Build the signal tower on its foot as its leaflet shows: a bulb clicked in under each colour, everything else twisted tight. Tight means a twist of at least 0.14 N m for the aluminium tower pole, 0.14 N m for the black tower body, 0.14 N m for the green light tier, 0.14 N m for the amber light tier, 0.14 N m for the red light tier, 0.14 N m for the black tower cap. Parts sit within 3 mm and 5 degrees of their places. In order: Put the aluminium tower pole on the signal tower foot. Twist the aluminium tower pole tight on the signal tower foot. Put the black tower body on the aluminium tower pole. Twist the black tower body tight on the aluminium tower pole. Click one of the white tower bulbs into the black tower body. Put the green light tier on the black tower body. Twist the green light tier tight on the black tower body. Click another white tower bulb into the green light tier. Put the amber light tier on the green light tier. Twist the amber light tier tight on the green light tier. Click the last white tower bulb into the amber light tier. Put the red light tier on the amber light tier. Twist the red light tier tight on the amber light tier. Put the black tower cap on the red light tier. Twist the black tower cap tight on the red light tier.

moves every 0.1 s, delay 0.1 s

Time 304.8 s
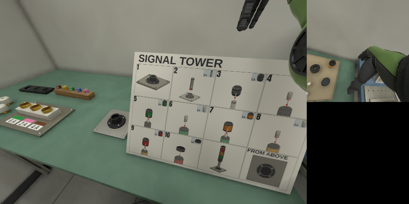C538 R568501348500600500557500582096t515488623i521606624m504606625r487607622e549502274 E535538

hold
E493501
E473505
E444511
E412517
E382522
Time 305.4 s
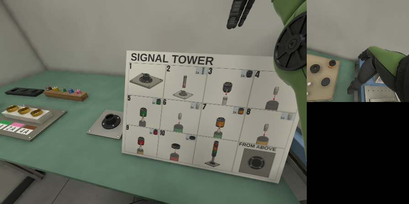C539 R552501356500600500546500589096t515488623i521606624m504606625r487607622e543502280 E527539

E359526
E343529
E337531
E339530
